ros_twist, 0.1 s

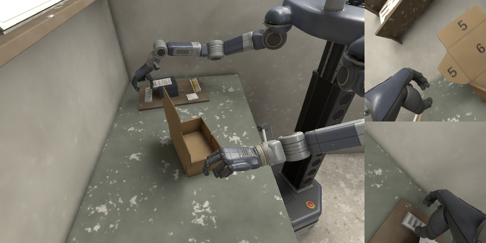R 689 -456 956, 0 -9 -100, 97 -22 2, 60, tips 15 9 125, 24 84 125, 7 84 125, -10 40 66, -21 39 59. L 618 251 1025, 62 -16 -77, -75 19 -64, 25, tips 15 -27 124, 23 -67 125, 7 -67 125, -10 -40 66, -21 -39 59. Base. Camera 800 626 1575, -21 -74 -64, -94 34 -9

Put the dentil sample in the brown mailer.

right_twist: {linear: {x: -0.010, y: -0.006, z: -0.039}, angular: {x: 0.00, y: 0.00, z: 0.00}}
right_gripper: {position: 0.060}
right_thumb: {thumb_x: 0.000, thumb_y: 0.000, thumb_z: 0.000}
right_index: {index_x: 0.000, index_y: 0.000, index_z: 0.000}
right_middle: {middle_x: 0.000, middle_y: 0.000, middle_z: 0.000}
right_ring: {ring_x: 0.000, ring_y: 0.000, ring_z: 0.000}
right_little: {little_x: 0.000, little_y: 0.000, little_z: 0.000}
left_twist: {linear: {x: 0.000, y: 0.000, z: 0.000}, angular: {x: 0.00, y: 0.00, z: 0.00}}
left_gripper: {position: 0.025}
left_thumb: {thumb_x: 0.000, thumb_y: 0.000, thumb_z: 0.000}
left_index: {index_x: 0.000, index_y: 0.000, index_z: 0.000}
left_middle: {middle_x: 0.000, middle_y: 0.000, middle_z: 0.000}
left_ring: {ring_x: 0.000, ring_y: 0.000, ring_z: 0.000}
left_little: {little_x: 0.000, little_y: 0.000, little_z: 0.000}
cmd_vel: {linear: {x: 0.000, y: 0.000}, angular: {z: 0.00}}
